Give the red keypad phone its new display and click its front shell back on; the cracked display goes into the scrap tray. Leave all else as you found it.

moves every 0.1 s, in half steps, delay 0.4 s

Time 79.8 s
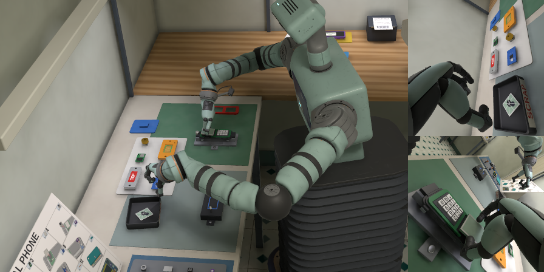C536 R472810682484598488487486402020t514517590i514561592m505538553e528784762 L432789589462593502549522415031t513490591i513431591m505463562e517752524

R508498503499500496500
R504500501502500488500
R502502501506500483500
R502500501504500489500
hold
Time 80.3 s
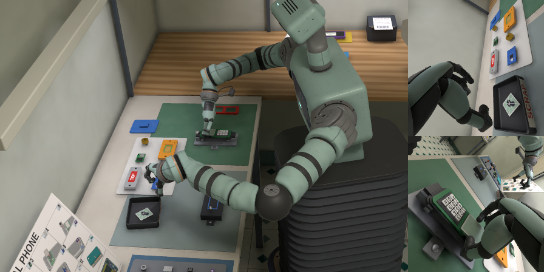C536 R472811683485598489487486402020t514517590i514562592m505538553e529784763 L432789589462593502549522415031t513490591i513431591m505463562e517752524

hold
Rt500503500i501494498
Rt500501500i500498499
Rt500499500i500501500
Rt500498500
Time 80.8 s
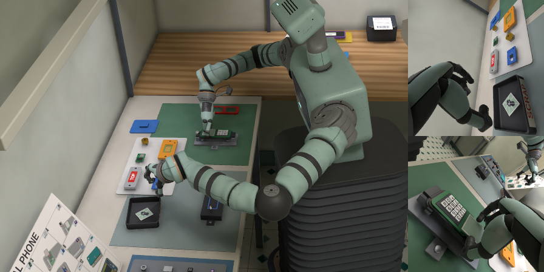C536 R473811683494599491485490402020t513517590i514562592m505538553e525781762 L431789589462593502549522415031t513490591i513431591m505463562e517752524

Rt500498500i500502500
Rt500497500i500503500
Rt498495500i499506499m500499504
Rm500500505
Rt500497500m500500505
Rt501498500m500500505
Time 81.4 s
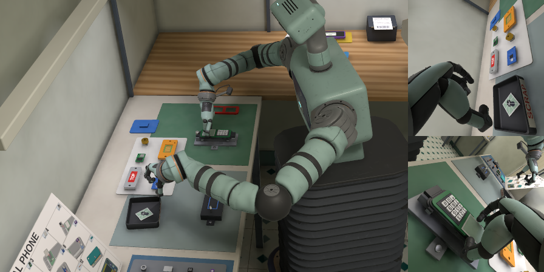C536 R473811683494599491485490402022t513515590i514563592m505538553e526781763 L431789589462593502549522415031t513490591i513431591m505463562e517752524

Rm500500504
Rm500499504
hold
R503494499
R503488499
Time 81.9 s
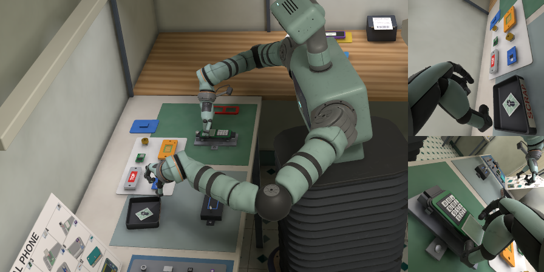C536 R473811683494599491485490402030t512510591i513569591m505537559e526781762 L431789589462593502549522415031t513490591i513431591m505463562e517752524

R503476499505500498500e482488498
R501466498511500493500
R499464497513502492500
R498464499511502493500
R500476500506500496500
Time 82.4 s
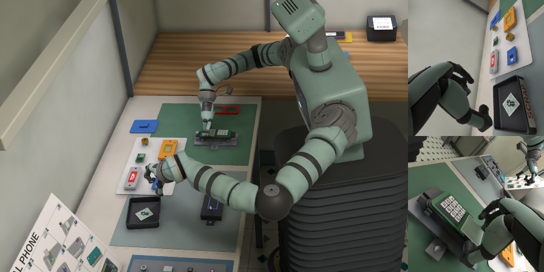C536 R473810683494599491485490402030t513510591i513569591m505536562e525781763 L431789589462593502549522415031t513490591i513431591m505463562e517752524

R503490499503500499500
hold
R502498501
hold
hold
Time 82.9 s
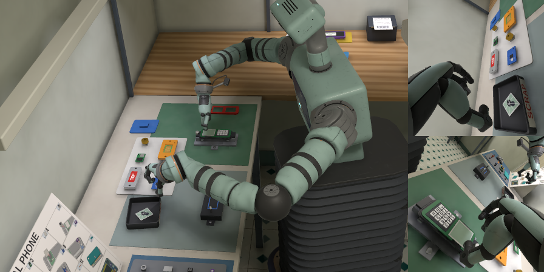C536 R472803683499600500484500401030t513510591i513569591m505536562e517773763 L431789589462593502549522415031t513490591i513431591m505463562e517752524

R508490520t500498502i500503503
R515482541t501497503
R522484563t501497502
R525492579e567472538
R528496584501500498500t499499500e571476533
R528498584e574476530
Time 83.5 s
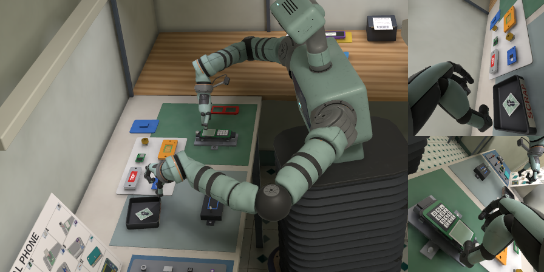C536 R473802684500600500484500401031t513510591i513570592m505536562e519772764 L431789589462593502549522415031t513490591i513431591m505463562e517752524

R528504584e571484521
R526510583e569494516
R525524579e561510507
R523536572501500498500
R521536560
